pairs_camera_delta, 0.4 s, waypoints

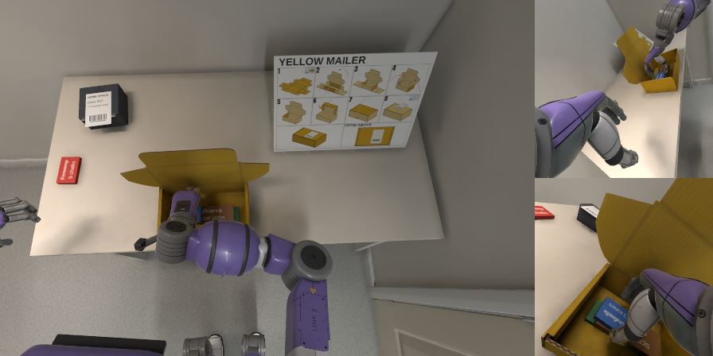R -216 94 866, -1 32 95, -6 -95 31, 57, tips 15 11 125, 21 82 126, 4 82 126, -12 83 122. L -562 117 717, 4 25 97, -67 72 -16, 60, tips 15 -10 124, 21 -84 125, 4 -84 125, -12 -85 122. Base. Camera 1721, 1 -32 -95

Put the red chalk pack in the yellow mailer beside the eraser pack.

R: position x=+23 y=-22 z=-84 rotation rx=+0.3 ry=-0.4 rz=-1.2 thumb thumb_x=+0 thumb_y=+0 thumb_z=+0 index index_x=+0 index_y=+0 index_z=+0 middle middle_x=+0 middle_y=+0 middle_z=+0 ring ring_x=+0 ring_y=+0 ring_z=+0 | L: position x=+0 y=+0 z=+0 grip=+1 thumb thumb_x=+0 thumb_y=+0 thumb_z=+0 index index_x=+0 index_y=+0 index_z=+0 middle middle_x=+0 middle_y=+0 middle_z=+0 ring ring_x=+0 ring_y=+0 ring_z=+0 | base forward=+0 left=+0 turn_left=+0.0
